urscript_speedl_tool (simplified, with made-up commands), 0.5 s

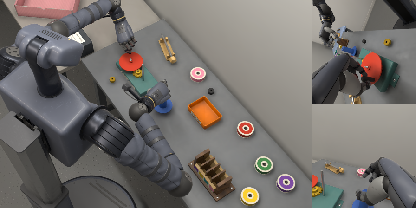R 6 1570 1092, -1 76 64, 80 -38 46, 21, tips 15 21 124, 15 72 125, 6 43 74, -10 40 66, -22 39 59. L -123 1638 1354, 35 94 -2, -12 6 99, 3, tips 15 -34 124, 16 -60 125, 6 -44 68, -10 -40 60, -21 -40 55. Base. Camera 1732, 0 84 54, 100 0 0

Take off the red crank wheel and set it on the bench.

right: speedl(in_tool([0.000, 0.000, 0.000, 0.00, 0.00, 0.00]), a=5)
right: rq_move(198)
right: set_thumb([0.000, 0.000, 0.000])
right: set_index([0.000, 0.000, 0.000])
right: set_middle([0.000, 0.000, 0.000])
right: set_ring([0.000, 0.000, 0.000])
right: set_little([0.000, 0.000, 0.000])
left: speedl(in_tool([-0.009, -0.001, -0.021, 0.03, 0.00, -0.01]), a=5)
left: rq_move(255)
left: set_thumb([0.001, -0.011, -0.005])
left: set_index([0.002, 0.013, -0.005])
left: set_middle([0.000, -0.001, -0.008])
left: set_ring([-0.001, -0.003, -0.005])
left: set_little([-0.001, -0.002, -0.006])
set_base([0.000, 0.000, 0.000])
